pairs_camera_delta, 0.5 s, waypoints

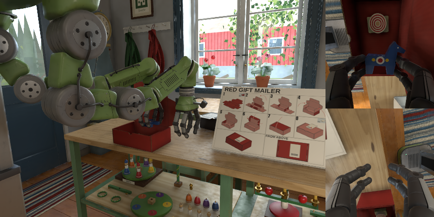R 99 94 950, 3 98 21, -67 18 -72, 39, tips 18 -27 147, 18 28 147, -18 27 147, -18 -28 147. L -53 65 1111, 2 98 21, 60 -18 78, 65, tips 18 42 146, 18 -40 146, -18 -39 146, -18 40 146. Base. Camera 403, -3 -98 -21

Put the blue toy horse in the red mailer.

R: position x=-1 y=+0 z=+0 rotation rx=-0.1 ry=+0.0 rz=+0.0 grip=+1 index index_x=+0 index_y=+1 index_z=+0 middle middle_x=+0 middle_y=+0 middle_z=+0 ring ring_x=+0 ring_y=+0 ring_z=+0 | L: position x=-1 y=+51 z=+11 rotation rx=+0.0 ry=+0.0 rz=-0.6 grip=-15 thumb thumb_x=+0 thumb_y=-9 thumb_z=-1 index index_x=+0 index_y=+14 index_z=-2 middle middle_x=+0 middle_y=+13 middle_z=-2 ring ring_x=+0 ring_y=-15 ring_z=-2 | base forward=+0 left=+0 turn_left=+0.0
